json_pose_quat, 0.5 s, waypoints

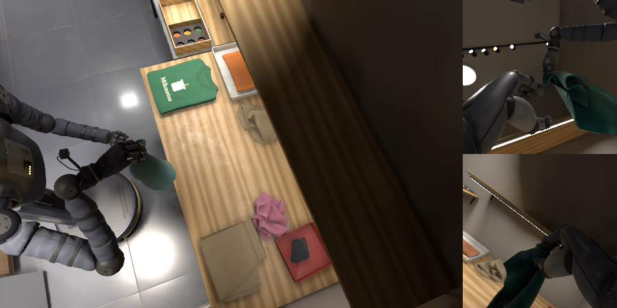R 514 -113 1282, 67 22 -71, 67 22 71, 0, tips 18 46 121, 23 57 126, 5 56 126, -13 50 122, -27 52 109. L 440 22 992, 72 -63 30, 40 2 -91, 44, tips 15 -17 125, 21 -77 125, 4 -77 125, -13 -77 122, -28 -80 110. Base. Camera 648 -468 2136, 17 28 -95, 94 -32 7
{"right": {"position": [0.514, -0.113, 1.282], "rotation": [0.223, 0.544, 0.747, 0.310], "gripper": 0.000, "thumb": [0.018, 0.046, 0.121], "index": [0.023, 0.057, 0.126], "middle": [0.005, 0.056, 0.126], "ring": [-0.013, 0.050, 0.122], "little": [-0.027, 0.052, 0.109]}, "left": {"position": [0.440, 0.022, 0.992], "rotation": [0.434, -0.165, 0.567, -0.680], "gripper": 0.044, "thumb": [0.015, -0.017, 0.125], "index": [0.021, -0.077, 0.125], "middle": [0.004, -0.077, 0.125], "ring": [-0.013, -0.077, 0.122], "little": [-0.028, -0.080, 0.110]}, "base": [0.000, 0.000, 0.000]}

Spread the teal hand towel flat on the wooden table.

{"right": {"rotation": [0.225, 0.546, 0.746, 0.307], "thumb": [0.021, 0.076, 0.102], "index": [0.020, 0.033, 0.114], "middle": [0.005, 0.045, 0.120]}, "left": {"position": [0.445, 0.008, 0.993], "rotation": [0.580, -0.093, 0.529, -0.613], "index": [0.021, -0.078, 0.125], "little": [-0.028, -0.081, 0.110]}, "base": [0.000, 0.000, -0.001]}
